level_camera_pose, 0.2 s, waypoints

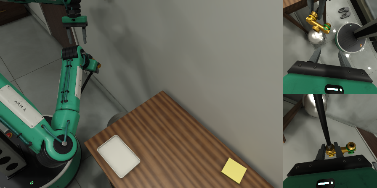R -236 751 748, 16 87 47, -95 0 31, 30. L -325 695 898, 1 91 -42, -100 0 -3, 60. Camera 891, 0 78 62, 100 0 0
R441688437516587547405500531030 L419674475501591458400500497060

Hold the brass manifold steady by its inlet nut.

R435689445507586550401500513017 L419676474501591458400500497060
